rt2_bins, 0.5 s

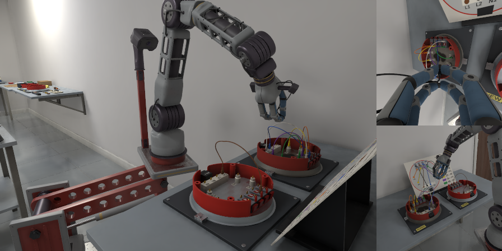R 575 -401 222, 55 24 -80, -71 -37 -60, 0, tips 18 -6 147, 18 9 146, -18 7 147, -18 -8 147. Base. Camera 23 -1037 414, 34 90 -27, 93 -36 -2

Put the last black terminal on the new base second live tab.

0 74 67 129 189 185 21 255 128 128 128 128 128 128 128 128 128 128 128 128 128 128 128
